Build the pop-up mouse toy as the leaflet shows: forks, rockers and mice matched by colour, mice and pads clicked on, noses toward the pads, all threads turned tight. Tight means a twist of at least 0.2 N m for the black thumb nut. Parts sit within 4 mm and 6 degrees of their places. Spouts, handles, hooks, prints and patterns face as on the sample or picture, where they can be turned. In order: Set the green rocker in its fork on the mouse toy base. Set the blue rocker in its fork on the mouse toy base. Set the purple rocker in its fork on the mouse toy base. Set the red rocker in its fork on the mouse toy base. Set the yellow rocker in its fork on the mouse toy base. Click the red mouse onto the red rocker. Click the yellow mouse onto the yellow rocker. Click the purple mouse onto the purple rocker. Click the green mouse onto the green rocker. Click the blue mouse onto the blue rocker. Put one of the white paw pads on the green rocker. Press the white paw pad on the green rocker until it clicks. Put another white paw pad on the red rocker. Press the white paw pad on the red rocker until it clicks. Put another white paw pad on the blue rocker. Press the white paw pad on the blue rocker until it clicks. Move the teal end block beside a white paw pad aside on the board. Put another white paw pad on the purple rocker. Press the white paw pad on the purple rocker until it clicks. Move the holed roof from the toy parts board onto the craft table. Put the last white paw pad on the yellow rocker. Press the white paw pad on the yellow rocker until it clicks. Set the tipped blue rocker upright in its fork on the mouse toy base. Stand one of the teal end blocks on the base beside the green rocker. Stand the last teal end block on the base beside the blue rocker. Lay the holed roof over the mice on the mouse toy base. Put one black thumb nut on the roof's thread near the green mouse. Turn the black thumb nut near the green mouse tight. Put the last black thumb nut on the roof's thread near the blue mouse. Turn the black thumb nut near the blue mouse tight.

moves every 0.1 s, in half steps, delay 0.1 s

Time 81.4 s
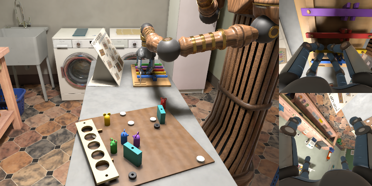C528 R447497567445582483525497403195t500390679i609500679m500609679r391500679e563492532 L510637592500600500564500577022t500522677i521501677m500480677r480500677e533568491

Lt500501500i501500500m500499500r499500500
Lt500502500i502500500m501499500
Lt500502500i502499500m501498500r498501500
L502498499t500502500i503499500m501497500r498501500
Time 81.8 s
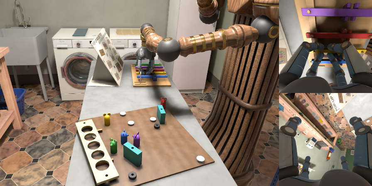C528 R447497567445582483525497403195t500390679i609500679m500609679r391500679e563492532 L510637592500600500564500577025t500524678i522502677m499479677r478499677e533568491

Lt500502500i503499500r498501500
hold
L502494499
L504474498t500501501i502499501m500498501r497500501e496484497
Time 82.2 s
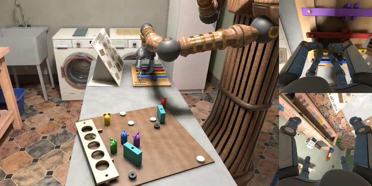C528 R447497567445582483525497403195t500390679i609500679m500609679r391500679e563492532 L510637592500600500564500577030t500526678i525501677m500476677r476500677e533567491

L503452496500504500500t500502501i503499501m500497501r496500501e495472494
L504434489500510500500t500502501i503499502m500496502e495466489
L509430481500518500500t500503500i504500501m500496501r496500501e497464479
L510450469500530500500
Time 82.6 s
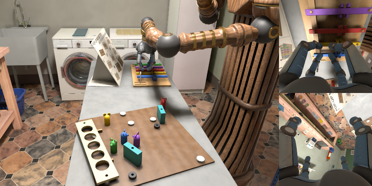C528 R447497567445582483525497403195t500390679i609500679m500609679r391500679e563492533 L510626591499600500568500573035t500528679i528500678m500473678r473500678e532562490

L511476457499542498500t500502500m500498500
L514490445499554498500
L515496433500562500500e512494437
L518498425500570500500e517492423
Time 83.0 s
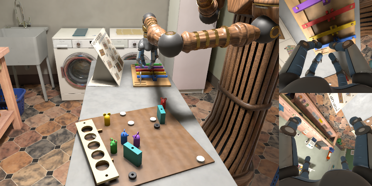C528 R447497567445582483525497403195t500390679i609500679m500609679r391500679e563492533 L512621582500600500587500550039t500530678i530500678m500471678r471500679e533558481

L520496420499576498500e521492422
L522496419497578499500e524496425
L520496420497578499500e528494423
L520498420499578498500e532496423
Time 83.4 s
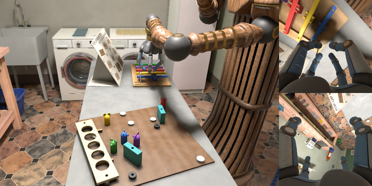C528 R447496567445582483525497403195t500390679i609500679m500609679r391500679e563492533 L517620562499600501599501488040t500530678i530500678m500471679r470500679e538556463

L520496420499578498500e536498426
L520496420497578499500e538496427
L520496420497578499500e541492428
L520496420497580499500e544488429
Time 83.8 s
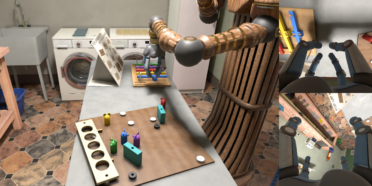C528 R447497567445582483525497403195t500390679i609500679m500609679r391500679e563492532 L521619544499600501574501433040t500530678i530500678m500471679r470500679e546555446

L520496420497580499500e547492431
L521496422497578499500e552494431
L519496423499578498500e556492432
L519496423499578498500e557494438
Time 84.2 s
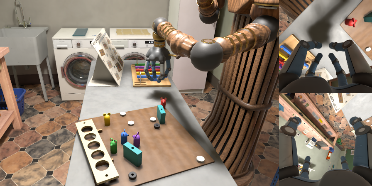C528 R447496567445582483525497403195t500390679i609500679m500609679r391500679e563492532 L524619528500600500530501405040t500530678i530500678m500471679r470500679e557553429

L521496422498578501500e560492441
L519496423498576501500e562492444
L519496427497574499500e560494450
L517496437497564499500e555494457
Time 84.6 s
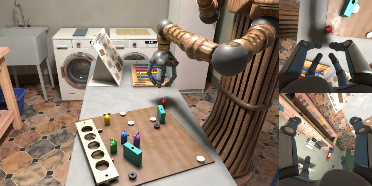C528 R447496567445582483525497403195t500390679i609500679m500609679r391500679e563492533 L529618508500600501464500407040t500530678i530500678m500471679r470500679e571551415

L513498448498554501500e549494464
L510500460500544500500
L508504470499532498500
L507518481497520499500
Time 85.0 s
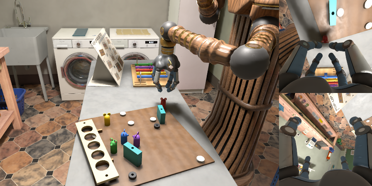C528 R447497567445582483525497403195t500390679i609500679m500609679r391500679e562492533 L531618496500600501431500428040t500530678i530500679m500471679r470500679e583550407

L503528492498510501500
L502520499500504500500
hold
hold
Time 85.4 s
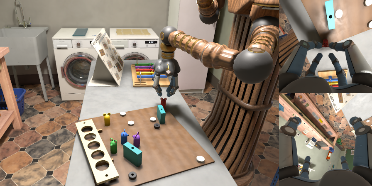C528 R447497567445582483525497403195t500390679i609500679m500609679r391500679e562492533 L532623494500600501426501433040t500530678i530500679m500471679r470500679e585553405

hold
hold
hold
L502498504
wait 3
L502508504
L500520504
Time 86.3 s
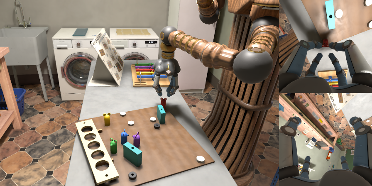C528 R447497567445582483525497403195t500390679i609500679m500609679r391500679e562492533 L532623494500600500426500433040t500530678i530500679m500471679r470500679e585553405

L500538504
L502554504
L502562504e502532504
L501558502t500498500i498500500m500502500r503500500
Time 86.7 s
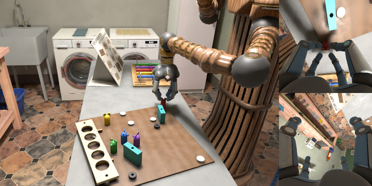C528 R447497567445582483525497403195t500390679i609500679m500609679r391500679e562492533 L532631495500600500426501433040t500530678i530500678m500471679r470500679e585558406

L503542501t500496500i496500500m500504500r505500500
L503524501t500496500
L502510504t500496500i496500500m500504500r505500500
Lt500496500i496500500m500504500r504500500
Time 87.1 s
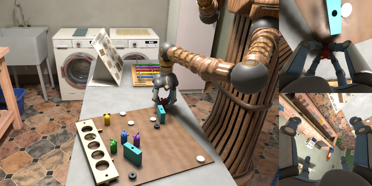C528 R447497567445582483525497403195t500390679i609500679m500609679r391500679e562492533 L532641495500600500426501433035t500527679i528500679m500473679r473500679e586563406

Lt500496500i496500500m500504500
Lt500498499i496500498m500504498r505500498
Lt500489494i483500491m500517491r518500490
Lt500497500i496500500m500503500r502500500
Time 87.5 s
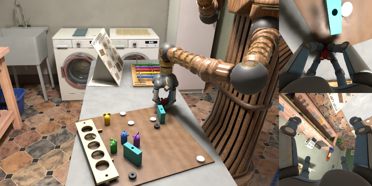C528 R447497567445582483525497403195t500390679i609500679m500609679r391500679e562492533 L532642495500600500426500433026t500523679i523500679m500477679r478500679e586563407

Lt500491496i487500494m500513494r514499493
Lt500481489i473499483m500527483r528499482
Lt500475483i464500473m500536473r537500473
Lt500478486i467500477m500533477r533500477
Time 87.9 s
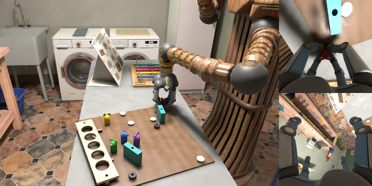C528 R447497567445582483525497403195t500390679i609500679m500609679r391500679e562492533 L532642495500600500426500433020t500520678i520500678m500480678r481500678e586563407

Lt500480487i469500479m500531479r532500478
Lt500479487
Li469500478m500531478
hold
L501494502
L501474502
L501450506
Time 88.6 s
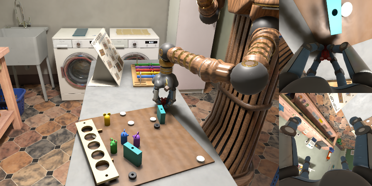C528 R447497567445582483525497403195t500390679i609500679m500609679r391500679e562492533 L532641495500600500426500433019t500519677i520500677m500481677r481500677e586563407

L499422516498494501500
L492406530498488501500e465448514
L488422550500480500500
L483448568499472498500
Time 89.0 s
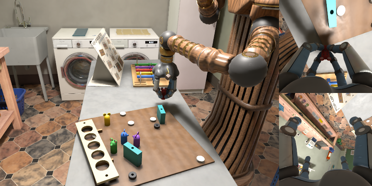C528 R447497567445582483525497403195t500390679i609500679m500609679r391500679e562492533 L531626498499600500429499430019t500519677i520500677m500481677r481500677e582555408

L476474586499464498500
L471490602500456500500e415504573
L468498619502450499500e409504589
L466498629501446502500e409506602
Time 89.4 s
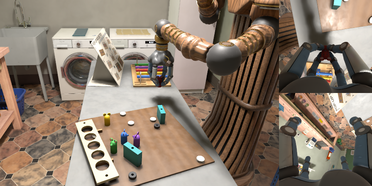C528 R447497567445582483525497403195t500390679i609500679m500609679r391500679e562492533 L525619516500600499451499413019t500519677i520500677m500481677r481500677e565552421

L465498632501444502500e415508611
L464498634501442502500e423504614
L464498634501442502500e432506618
L465496632501442502500e442502620
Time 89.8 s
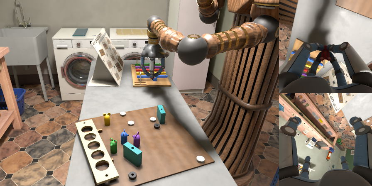C528 R447497567445582483525497403195t500390679i609500679m500609679r391500679e563492532 L517619544501600499492499400019t500519677i520500677m500481677r481500677e546553446

L465498632501444502500e451504622
L464498630502444504500e460502623
L465498627502444504500e469502623
L465498623504446503500e477502621
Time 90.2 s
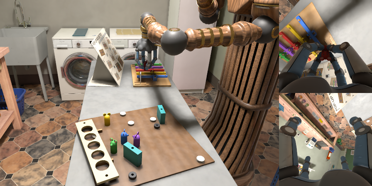C528 R447497567445582483525497403195t500390679i609500679m500609679r391500679e563492532 L510619570501600499530499405019t500519677i520500677m500481677r481500677e534552474

L469498608504452503500e487500603
L474498590502460504500e493500589
L480500569502470504500e498502567
L484506550502478504500e501504548
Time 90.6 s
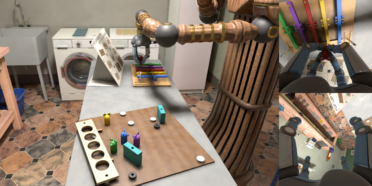C528 R447497567445582483525497403195t500390679i609500679m500609679r391500679e563492532 L502618598501600499567499426019t500519677i520500677m500481677r481500677e530552499

L489518529501484502500
L496528515501492502500
L500520504
hold
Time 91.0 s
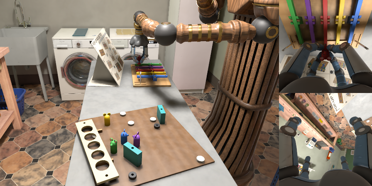C528 R447497567445582483525497403195t500390679i609500679m500609679r391500679e563492533 L499622606501600499576499435019t500519677i520500677m500481677r481500677e531554508

hold
hold
L502498499
L501498497
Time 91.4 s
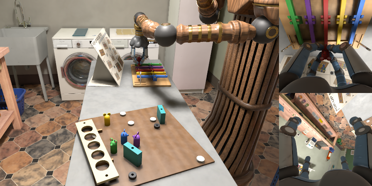C528 R447497567445582483525497403195t500390679i609500679m500609679r391500679e563492533 L499623606500600499576500435019t500519677i520500677m500481677r481500677e531554508

hold
hold
hold
L503510496500498500500
L502524495500496500500
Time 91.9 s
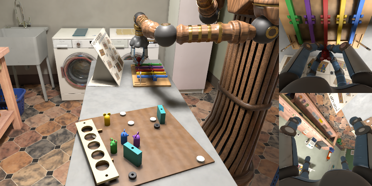C528 R447497567445582483525497403195t500390679i609500679m500609679r391500679e563492533 L499623606500600500576500434019t500519677i520500677m500481677r481500677e531554507

L502532495
L501532497
L502528499
L504522498e502510499
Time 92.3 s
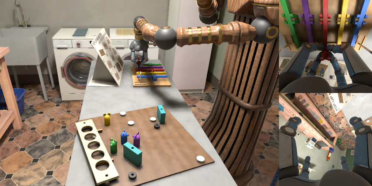C528 R447497567445582483525497403195t500390679i609500679m500609679r391500679e563492533 L499630605500600500577500436019t500519677i520500677m500481677r481500677e531558507

L504518498501498502500e501506497
L504524498t500479486i468500478m501532477r533500477
L504524498
Lt500477485i466500476m500534476r535500475
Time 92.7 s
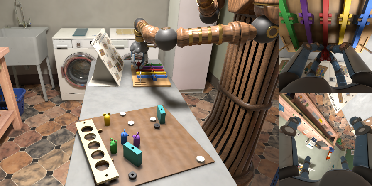C528 R447496567445582483525497403195t500390679i609500679m500609679r391500679e563492532 L499632605499600500577501436019t500519677i520500676m500480677r481500677e531559507

Lt500476484i465500474m500536474r536500473
Li464500474r537500473
hold
L504510500
L504500500499502498500t500482489i472500482m500529482r529500481
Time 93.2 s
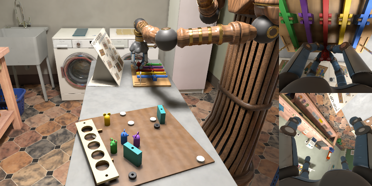C528 R447497567445582483525497403195t500390679i609500679m500609679r391500679e562492532 L499632605499600500577501436019t500519676i520500676m500480676r481500677e531559507

L504498500t500494497i490500495m500511495r511500495
L504498500t500501500i500501500m501500500r500500499
Li501500500m500499500r499500500
Lt500501499i501500499m500499499r499500499
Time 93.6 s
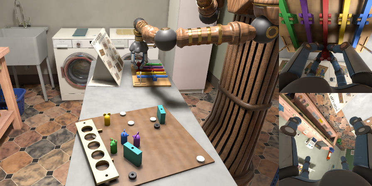C528 R446497567445582483525497403195t500390679i609500679m500609679r391500679e563492533 L499632605500600500577500436020t500520677i520500677m500480677r480500678e531559507

Lt500501499i501500499m500498499r499500499
Lt500502499i502500499r499500499
L502498499
L502494499i501500500r499500500
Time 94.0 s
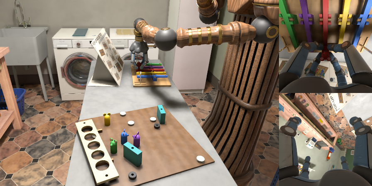C528 R447497567445582483525497403195t500390679i609500679m500609679r391500679e563492532 L499632605500600500577500436026t500523676i523500676m500477677r478500677e531559507

L502474499t500499500
L504450498t500501501i501500501m500498501r497500501
L501430493500498500500t500503502i502500502m500497502r496500502e496462495
L499422483500494500500t500506502i505500502m500494502r494500502e495456489
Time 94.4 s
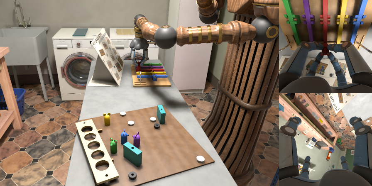C528 R447497567445582483525497403195t500390679i609500679m500609679r391500679e563492532 L499626605500600500577500436027t500523676i524500677m500477677r477500677e531557506

L495442467500488500500r495500501e498472468
L492472451500484500500t500504501i504500501e499490456
L485492430500478500500r498500500e500502445
L481500412500472500500e504506425
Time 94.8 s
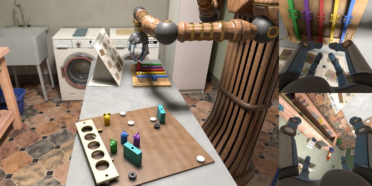C528 R447497567445582483525497403195t500390679i609500679m500609679r391500679e563492532 L497614597499600500583501444038t500529678i529500679m500471679r471500679e530550500

L477502394500466500500e509512412
L474502379499460498500e516514402
L473502371499458498500e521510399
L472502370500458500500e525506402
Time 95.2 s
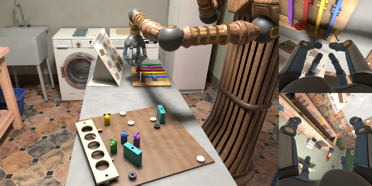C528 R447497567445582483525497403195t500390679i609500679m500609679r391500679e563492532 L491615572500600500595500469039t500530679i529500679m500471679r470500679e532552480

L472502370500456500500e530504404
L472502370499456498500e533508411
L469500369499456498500e535506419
L470502370498458501500e538510425
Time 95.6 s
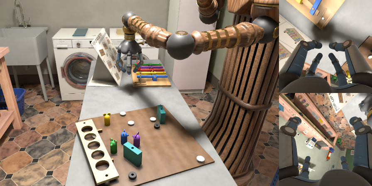C528 R447497567445582483525497403195t500390679i609500679m500609679r391500679e563492533 L484616543500600501600500502039t500530679i529500679m500471679r470500679e539553458

L470502370498458501500e539504428
L471504372500456500500e538502436
L470502370500456500500e537504443
L470502370497456499500e538508449
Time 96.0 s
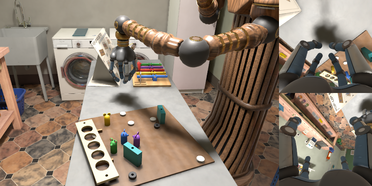C528 R447497567445582483525497403195t500390679i609500679m500609679r391500679e563492532 L477616513500600501593500536039t500530679i529500679m500471679r470500679e549554440

L471500372497458499500e533506458
L471500372498458501500e530498461
L470500375498458501500e529496467
L472500380498460501500e520502477
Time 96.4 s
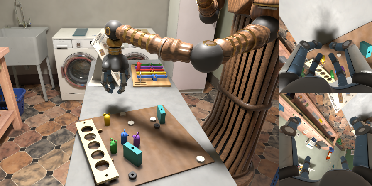C528 R447497567445582483525497403195t500390679i609500679m500609679r391500679e563492532 L470617484500600501577499564039t500530679i529500679m500471679r470500679e557554429

L476500397498464501500e515500484
L480502415498470501500e511500490
L484502433498476501500e505498496
L490506450498482501500
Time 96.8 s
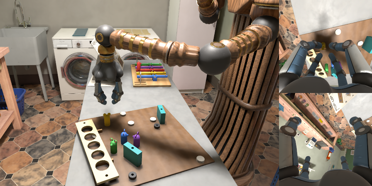C528 R447496567445582483525497403195t500390679i609500679m500609679r391500679e563492532 L465618461501600501557499582039t500530679i529500679m500471679r470500679e562554424

L494518469498490501500
L498528486498494501500
L500520496
L501504502
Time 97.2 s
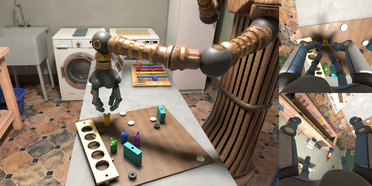C528 R447497567445582483525497403195t500390679i609500679m500609679r391500679e563492533 L463623455501600501551499586039t500530679i529500679m500471679r470500679e563556423

hold
hold
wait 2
L502498504
L503498505
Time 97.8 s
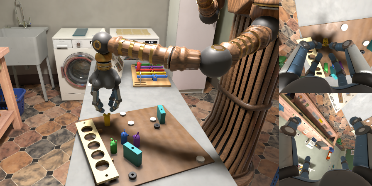C528 R447497567445582483525497403195t500390679i609500679m500609679r391500679e563492533 L463623455500600500551500586039t500530679i529500679m500471679r470500679e563556423

hold
hold
hold
L502506504
L500518504
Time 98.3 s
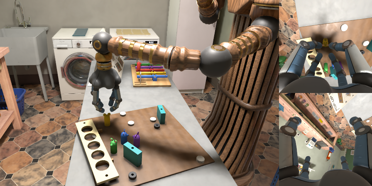C528 R447497567445582483525497403195t500390679i609500679m500609679r391500679e563492533 L463623455500600500551500586039t500530679i529500679m500471679r470500679e563556423

L500538504
L502554504
L502562504e498530510
L502560504t500498500i497500500m500502500r502500500
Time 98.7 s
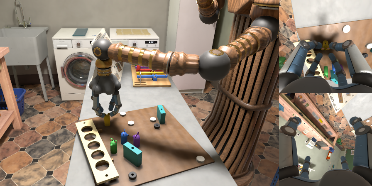C528 R447497567445582483525497403195t500390679i609500679m500609679r391500679e563492533 L463629456501600500551499586039t500530679i529500679m500471679r470500679e563561424

L504542503499500503500t500495500i495500500m500505500r505500500
L504524503
L503508501t500495500i495500500m500505500r505500500
L501500502t500498500i498500500m500502500r502500500
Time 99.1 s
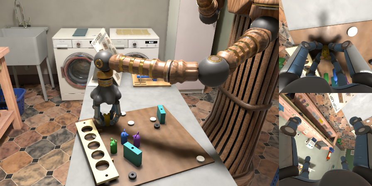C528 R447497567445582483525497403195t500390679i609500679m500609679r391500679e563492533 L463641456500600500551500586032t500526679i526500679m500474679r474500679e563566425

Lt500493497i489500495m500511495r511500495
Lt500498500i498500500m500502500r502500500
Lt500497499i495500498m500505498r504500498
Lt500487493i481500489m500518489r519500489
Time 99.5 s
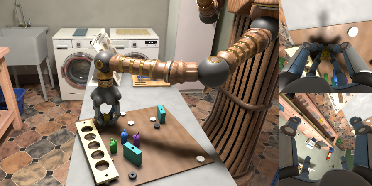C528 R447497567445582483525497403195t500390679i609500679m500609679r391500679e563492533 L463642456500600500551500586023t500522678i521500678m500479678r478500678e563566425

Lt500477485i467500477m500533477r533500477
Lt500475483i464500474m500535474r536500474
Lm500535475
Lt500476484i465500474
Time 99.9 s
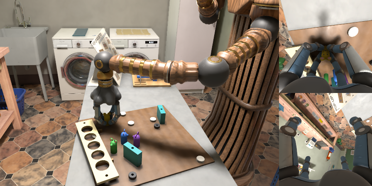C528 R447497567445582483525497403195t500390679i609500679m500609679r391500679e563492533 L463642456500600500551500586019t500520677i519500677m500481676r480500676e563566425

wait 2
L502474504
L503446505500502500500
L507418514500506500500e491460500
L510406531500510500500e487450501
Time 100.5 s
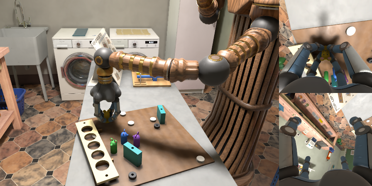C528 R447497567445582483525497403195t500390679i609500679m500609679r391500679e563492533 L463638456499600500551500586019t500519677i519500677m500481676r480500676e563564424

L514418549500516500500e484462508
L520446566499522498500e485476511
L524474584499530498500e483490517
L527490600499536498500e480500523
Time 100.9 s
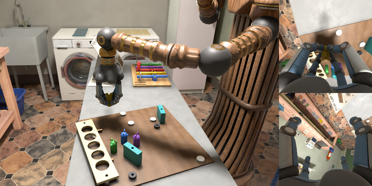C528 R447497567445582483525497403195t500390679i609500679m500609679r391500679e563492533 L466620466499600500561501579019t500519677i519500677m500481676r480500676e562555424

L532498615501540497500e474504530
L534498623502544499500e467506538
L536498629500546500500e465508543
L536498629500546500500e461504549
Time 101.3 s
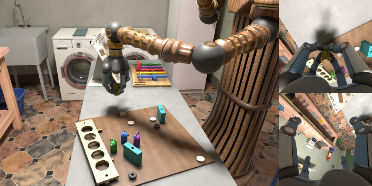C528 R447497567445582483525497403195t500390679i609500679m500609679r391500679e563492533 L472619490499600500582500557019t500519677i519500677m500481676r480500676e557555429

L536498629502546499500e459504554
L536498629502546499500e459504559
L536498629500546500500e456500567
L535498627500548500500e458502571
